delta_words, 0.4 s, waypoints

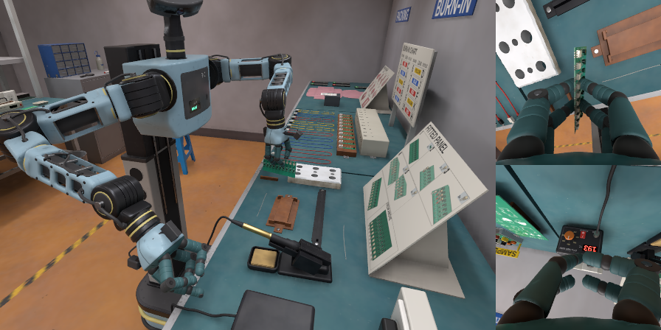R -94 417 346, 66 64 -38, 34 20 92, 0, tips 1 1 133, 19 13 106, -19 13 106, -19 -12 106. L 106 417 870, 12 99 3, -59 10 -80, 0, tips 19 7 130, 19 -7 130, -19 -7 130, -19 7 130. Base. Camera 523, 0 44 90, 100 1 0

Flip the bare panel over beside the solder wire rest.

R right 0t500500500i500500501m500500500r500500500 L left 3 down 13 away 37 tipaway 5 cw 26 tipright 8 open 1t500496498i500506497m500507497r500493497 B500500500
